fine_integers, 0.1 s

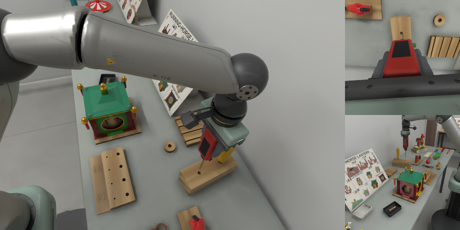R -3 -566 255, 0 0 -100, 99 14 0, 42. Base. Camera -187 -355 684, 55 -27 -79, -35 -93 8
-323,-56562,25508,-20605,-23694,28,4183,0,0,0

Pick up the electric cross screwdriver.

1935,-54255,30208,-20811,-23514,28,3196,-4,-4,0
